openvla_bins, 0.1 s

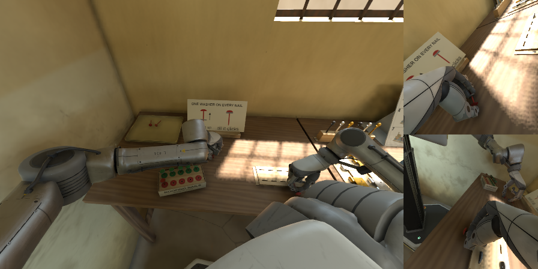R 356 208 567, -2 89 45, -100 -5 6, 0, tips 19 45 122, 20 57 123, 7 48 70, -11 46 61. L 54 90 693, 0 73 69, -60 55 -58, 29, tips 15 -27 134, 25 -73 135, 7 -71 136, -11 -44 71. Base. Head -34 43. Camera 1387, 0 -73 -68

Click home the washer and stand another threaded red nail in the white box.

128 127 130 127 128 128 1 128 128 128 128 128 128 128 128 128 128 128 128 128 128 128 128 128 128 52 128 127 128 128 129 128 128 130 128 128 128 128 128 128 128 128 128
